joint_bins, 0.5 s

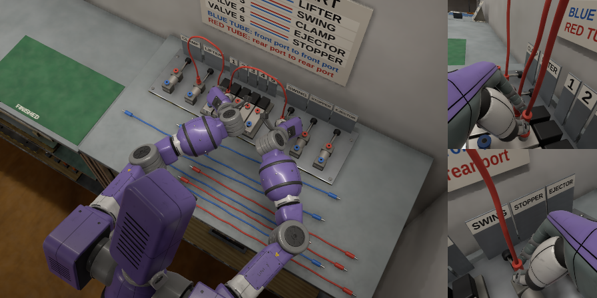R joints 109 19 -75 66 35 -60 115, 771 -53 91, 45 52 -73, 71 -70 -6, 2, tips 13 35 125, 16 58 126, 6 45 63, -10 43 56. L joints 102 8 -61 55 -1 -92 132, 767 165 95, 69 6 -72, -5 -99 -13, 0, tips 10 -37 123, 18 -58 126, 6 -46 62, -10 -43 55. Torso joints 359. Base. Camera 16 -322 1482, 36 25 -90, 52 -86 -3

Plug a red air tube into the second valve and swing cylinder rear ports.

128 128 128 128 128 128 128 0 128 128 128 128 128 128 128 128 128 128 128 128 128 128 128 128 128 128 128 0 129 138 133 126 117 134 128 128 128 128 128 128 128 128 128 128
